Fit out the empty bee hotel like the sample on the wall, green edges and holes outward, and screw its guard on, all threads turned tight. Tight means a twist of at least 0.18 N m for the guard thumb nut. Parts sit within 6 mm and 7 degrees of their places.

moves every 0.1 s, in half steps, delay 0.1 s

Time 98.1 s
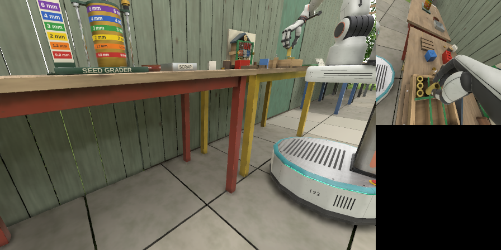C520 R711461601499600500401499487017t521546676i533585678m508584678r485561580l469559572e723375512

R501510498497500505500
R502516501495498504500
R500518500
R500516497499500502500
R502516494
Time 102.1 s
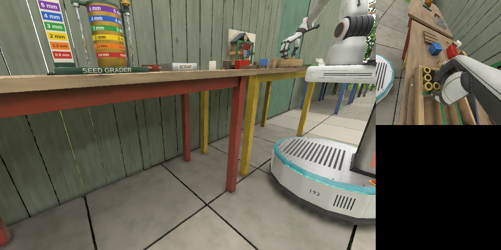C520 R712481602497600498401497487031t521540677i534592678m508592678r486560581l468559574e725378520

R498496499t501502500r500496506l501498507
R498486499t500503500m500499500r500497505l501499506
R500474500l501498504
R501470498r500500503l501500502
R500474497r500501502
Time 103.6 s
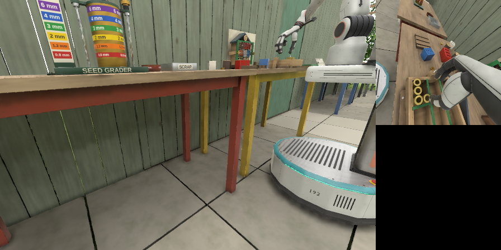C520 R701469601498600498400498498064t521524677i534609678m509610678r486557594l470556584e722375513

R394486494502528501500
R390490496502530501500
R393494495503528502500
R391494494503528502500
R394494494503528502500
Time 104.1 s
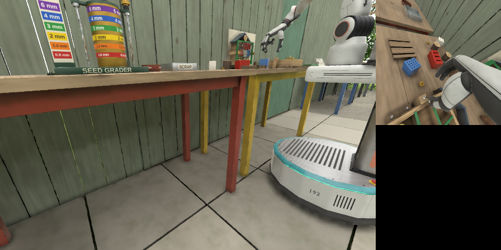C520 R672467601498600498403499524070t521521676i533612678m509612678r486557594l470556584e715371502

R393496495504528501500
R393498495504528501500
R390498496503530502500
R390496496503530502500
R390496496503528502500
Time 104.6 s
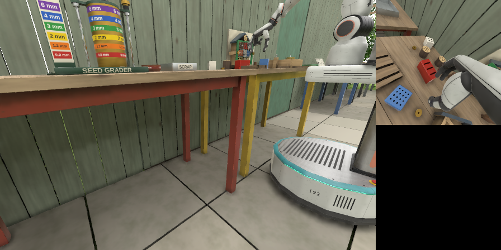C520 R643467600500600498413501550070t521521676i533612678m509612678r486557594l470556584e710370497

R394498494503528502500
R393500495503528502500
R395500497503528502500
R397502496503526502500
R400504496502526501500
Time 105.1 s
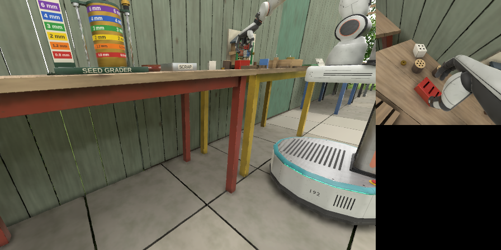C520 R615467599500600498429501570070t521521676i533612678m509612678r486557594l470556584e701372500

R403510495502526501500
R409514497502524501500
R413520498502522501500
R422526499502520501500
R442534498502514501500
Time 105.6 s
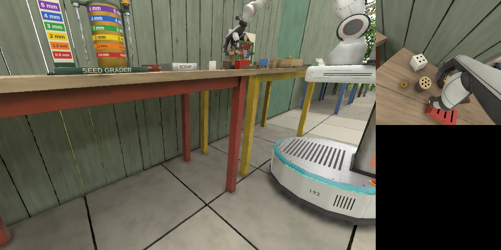C520 R590471598500600498447502585070t521521676i533612678m509612678r486557594l470556584e687377506

R465536497503510502500
R484524498
hold
hold
hold
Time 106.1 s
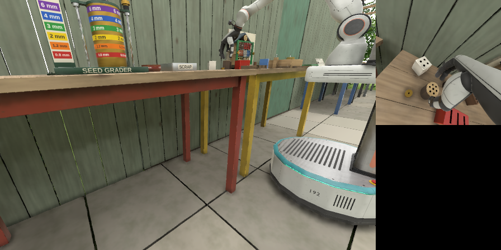C520 R582477598499600499453501588070t521521676i533612678m509612678r486557594l470556584e679382509

hold
hold
R504498501
R507498500
hold
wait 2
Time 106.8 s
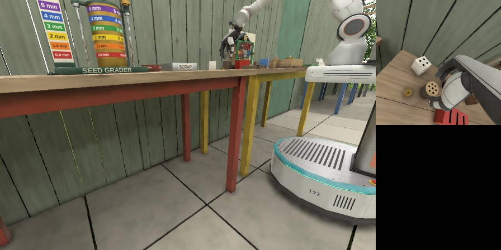C520 R583477598499600499453500588070t521521676i533612678m509612678r486557594l470556584e680381509

R500516500498500499500
R498532499
R500538500
R501528498
R503514500
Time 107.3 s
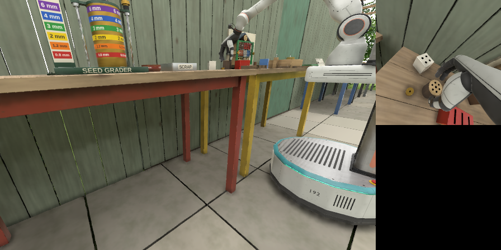C520 R583484598500600498453502588070t521521676i533612678m509612678r486557594l470556584e678383510

hold
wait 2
Rt500507500i500495500m500495500
hold
Ri500495500m500495500
Rt500504500i500495500m500495500
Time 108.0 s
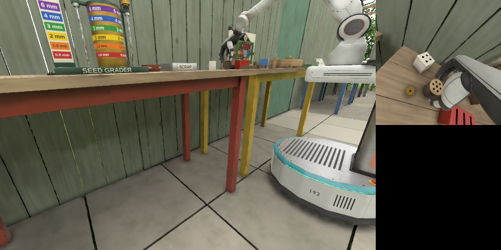C520 R583485598500600498453501588061t521526676i533608678m509608678r486557594l470556584e678383511

Rt500503500i500494500m500495500
Rt500503500i500494500m500495500
Rt500498500i500494500m500495500
Rt500505499i500497499m500498499
Rt501518497i499493498m500494498r500501496l500500497
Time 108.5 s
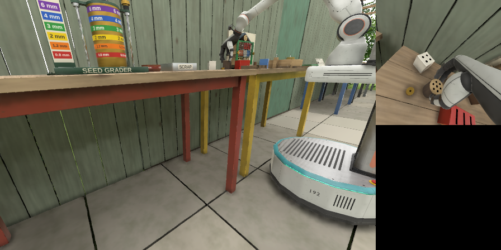C520 R583485599500600498453501588052t521528677i534601678m509602678r486557594l470556584e678383511

Rt502530493i499490497m500490496r500500496
R503484500t503530493i498487497m499488496r500500496l501501496
R504458501t503530493i498485497m499486496r500500496l501501496
R514428500i498484497r500500496
R532410500r500501496l500501497
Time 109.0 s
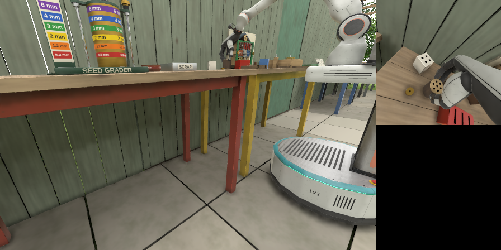C520 R583482599500600498453501588049t521531676i533601678m508602678r486557589l470557580e679382510

R552408503501498498500r500501496l500501497
R573422505500498497500
R587440508497498498500r499501496l500501497
R600452507498496499500
R606466506498496499500r499501497l500501497
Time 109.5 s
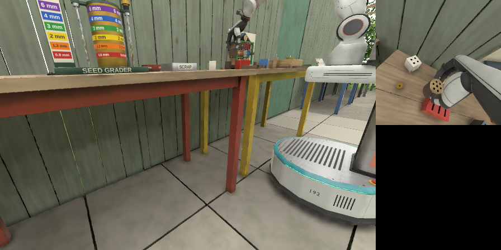C520 R598461599500600499451501587048t521531676i534601678m508601678r486558583l470558575e691375503

R607474507497496498500
R607484507r500502498
R609490509497498498500
R612494508497496498500
R610496507
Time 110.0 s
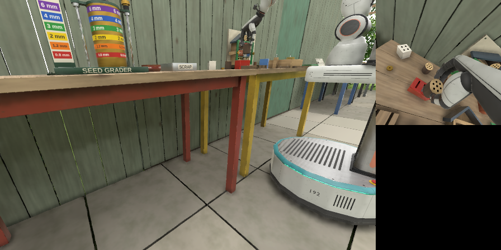C520 R627455601500600497448502586048t521531676i534601678m508601678r486560579l469559572e706370494

R610500507500496497500
R610500507
R610500507498498496500
R610498507498496496500
R609500506497496498500
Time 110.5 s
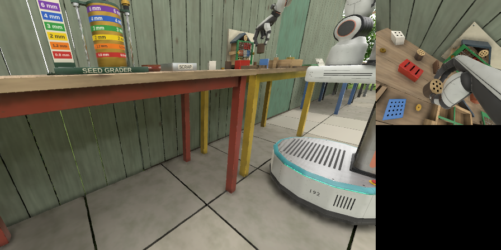C520 R656454603501600497446503584048t521531676i534601678m508601678r486560579l469559572e713368486

R609500506497498498500
R606500506498498496500
R606500506498496496500
R606500506
R605502508497498498500
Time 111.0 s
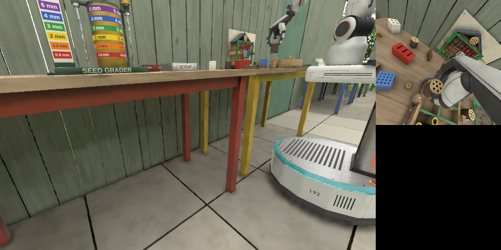C520 R685455605502600496443504582048t521531676i534601678m508601678r486560579l469559572e716368483

R600504507497496498500
R597508505
R594510505498498496500
R590512505498498496500
R578518504498498496500
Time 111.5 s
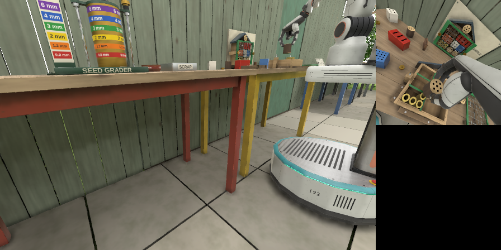C520 R712456607502600495440505580048t521531676i534601678m508601678r486560579l469559572e718368487

R558524504
R535520503498498499500
R514510500
hold
hold
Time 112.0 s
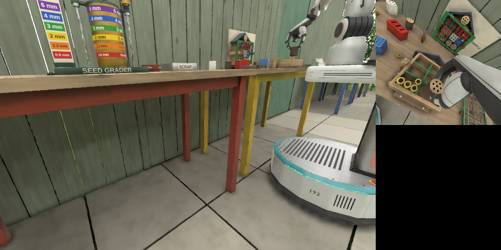C520 R725461608503600494439506579048t521531676i534601678m508601678r486560579l469559572e720369493

hold
hold
hold
R497498498
hold
hold
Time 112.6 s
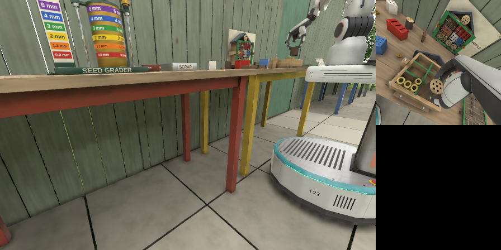C520 R725461608503600494439507579048t521531676i534601678m508601678r486560579l469559572e720369492

hold
R501512498
R501524498498502499500
R501528498
R498522499
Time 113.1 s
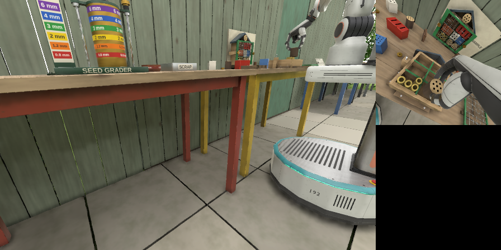C520 R725464607504600493440507579048t521531676i534601678m508601678r486560579l469559572e720369493

R498518499
R498512499
R499506502
R498502503502500501500
R498502499505500503500
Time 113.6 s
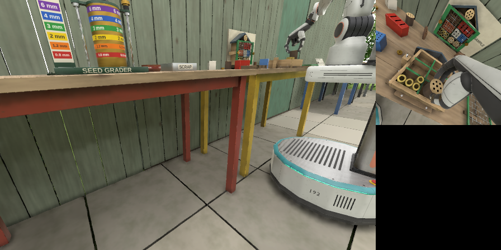C520 R725468608504600493440508579048t521531676i534601678m508601678r486560579l469559572e721369495

R502504494507500505500
R504504491508500506500
R504504491507500505500
R502502494
R501500498502500501500
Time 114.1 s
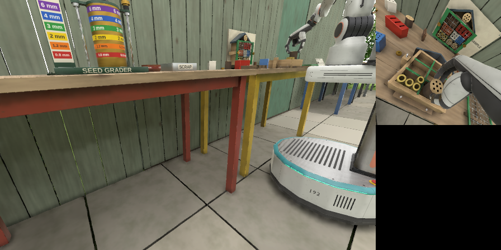C520 R725470607500600499440501580048t521531676i534601678m508601678r486560579l469559572e721369493

hold
Rt502529493i498484496m501486496r499501500
R500502497
R497518493
R496534492
